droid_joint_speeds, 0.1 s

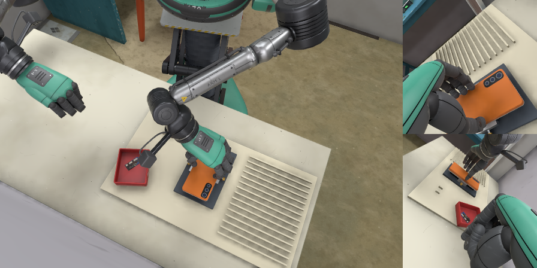R joints 88 64 -57 95 119 -74 -44, 536 -207 128, 5 19 -98, 27 94 20, 0, tips 21 44 80, 18 47 124, 6 44 74, -10 40 67, -23 39 60. L joints 126 12 -117 73 89 -101 129, 608 114 56, 0 0 -100, -25 -97 0, 46, tips 15 -16 125, 21 -77 126, 4 -77 126, -12 -78 122, -27 -80 109. Torso joints 163. Base. Camera 836 132 720, -43 -6 -90, -18 98 2

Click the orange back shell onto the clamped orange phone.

[0.00, -0.02, -0.01, -0.02, -0.01, 0.00, -0.01, 1.00, 0.000, 0.000, 0.000, 0.000, 0.000, 0.000, 0.000, 0.000, 0.000, 0.000, 0.000, 0.000, 0.000, 0.000, 0.000, 0.02, 0.00, 0.03, -0.03, 0.00, -0.04, -0.05, 0.51, 0.000, 0.000, 0.000, 0.000, 0.000, 0.000, 0.000, 0.000, 0.000, 0.000, 0.000, 0.000, 0.000, 0.000, 0.000, 0.002, 0.000, 0.000, 0.00]
